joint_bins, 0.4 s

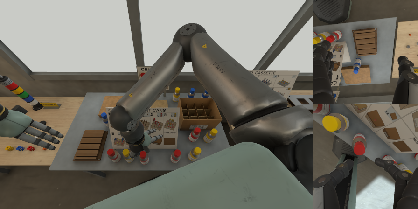R joints 99 4 -113 126 -71 -6 -85, 319 -23 217, 4 -8 -100, 41 -91 9, 41, tips 0 -33 144, 23 101 131, 0 25 146, -23 102 129. L joints 135 60 -130 121 -80 18 25, 440 342 374, -1 0 -100, 50 86 -1, 126, tips 0 76 145, 23 -74 147, 0 -74 147, -23 -74 147. Torso joints 865. Base. Camera 125 -22 805, 57 -21 -79, -34 -94 0

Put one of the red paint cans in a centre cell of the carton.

121 120 125 118 131 124 123 93 128 128 129 128 129 127 128 132 129 128 129 127 128 128 128 128 128 128 128 255 128 128 128 128 128 128 128 128 128 128 128 128 128 128 128 128
